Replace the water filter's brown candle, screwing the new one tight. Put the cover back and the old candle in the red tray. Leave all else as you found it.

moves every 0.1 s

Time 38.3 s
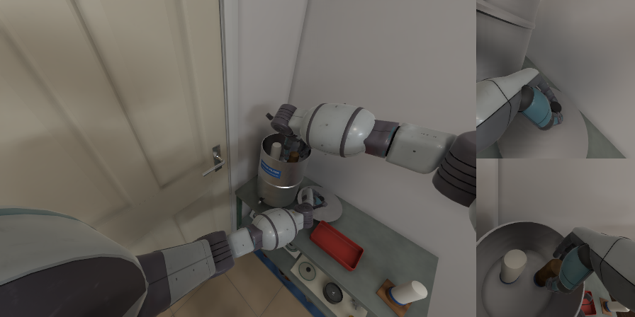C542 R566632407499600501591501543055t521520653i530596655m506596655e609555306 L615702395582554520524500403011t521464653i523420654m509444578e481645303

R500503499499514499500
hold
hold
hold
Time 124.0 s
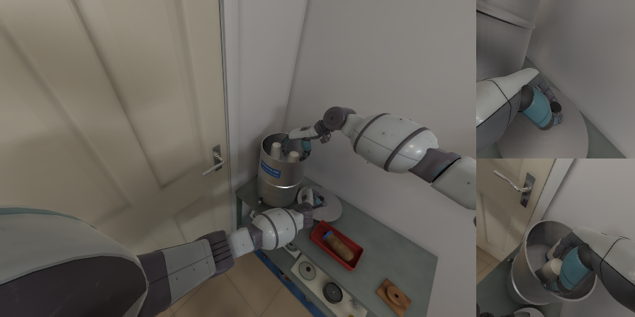C542 R566632406500600501421499562055t521520653i530596655m506596655e629569287 L615702395582554520524500403011t522464653i523420654m509444578e481645304

R500501500499462500500
R501499501499460500500
R500502500498456499500e455499536
R500501501498452499500
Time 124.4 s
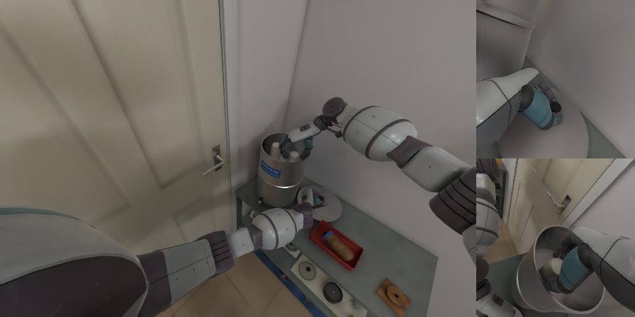C542 R566633406500600502400500508055t521520653i530596655m506596655e617570298 L615702395582554520524500403011t522464653i523420654m509444578e481645304

R500501502499453499500
R499503501499459499500
R499503500499472498500
R500501500498486498500
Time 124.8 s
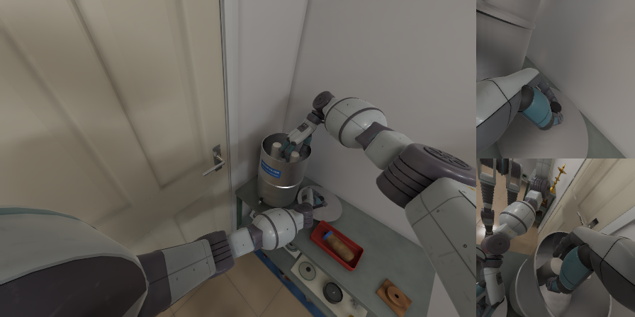C542 R566634407498600502408499462055t521520653i530596655m506596655e595567311 L616702395582554520524500403011t522464653i523420654m509444578e482645303

hold
R501500499499500498500
hold
R500500500
